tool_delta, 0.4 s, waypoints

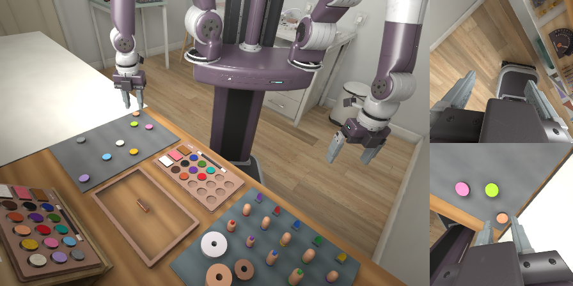R -253 469 731, 1 100 1, -100 1 -2, 35. L 415 440 481, 0 100 0, -100 0 -2, 94. Base. Camera 1265, 5 65 76, 100 -8 0

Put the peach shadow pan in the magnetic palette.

R501501529 L500500500500500500500
